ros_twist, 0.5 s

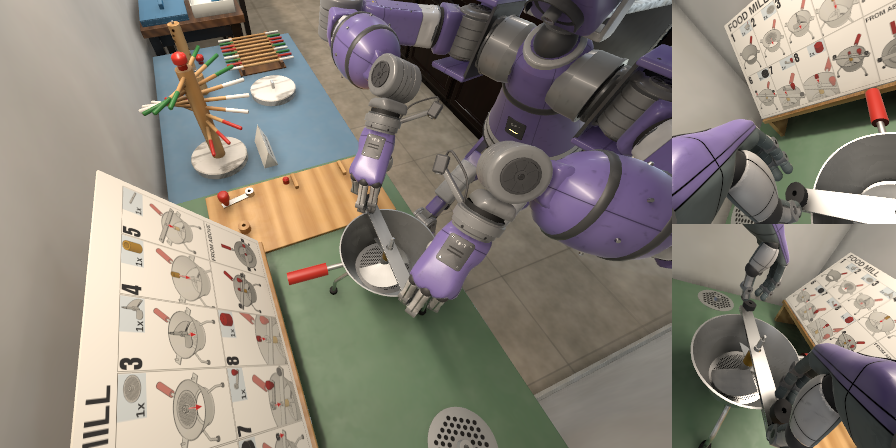R 517 -41 960, 0 3 -100, 89 46 1, 31, tips 15 24 124, 23 69 126, 6 70 125, -10 42 59. L 600 157 985, 0 0 -100, -97 -22 0, 31, tips 15 -24 125, 23 -70 126, 6 -70 125, -10 -40 66. Base. Camera 823 220 1448, -35 -44 -83, -78 63 0

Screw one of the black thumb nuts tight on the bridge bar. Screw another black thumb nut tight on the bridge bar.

right_twist: {linear: {x: 0.001, y: 0.000, z: -0.001}, angular: {x: -0.02, y: -0.01, z: 0.46}}
right_gripper: {position: 0.032}
right_thumb: {thumb_x: 0.000, thumb_y: 0.000, thumb_z: 0.000}
right_index: {index_x: 0.000, index_y: 0.000, index_z: 0.000}
right_middle: {middle_x: 0.000, middle_y: 0.000, middle_z: 0.000}
right_ring: {ring_x: 0.000, ring_y: -0.003, ring_z: 0.009}
left_twist: {linear: {x: 0.000, y: 0.001, z: -0.031}, angular: {x: 0.01, y: 0.00, z: 1.32}}
left_gripper: {position: 0.032}
left_thumb: {thumb_x: 0.000, thumb_y: 0.000, thumb_z: 0.000}
left_index: {index_x: 0.000, index_y: 0.000, index_z: 0.000}
left_middle: {middle_x: 0.000, middle_y: 0.000, middle_z: 0.000}
left_ring: {ring_x: 0.000, ring_y: 0.000, ring_z: 0.000}
cmd_vel: {linear: {x: 0.000, y: 0.000}, angular: {z: 0.000}}
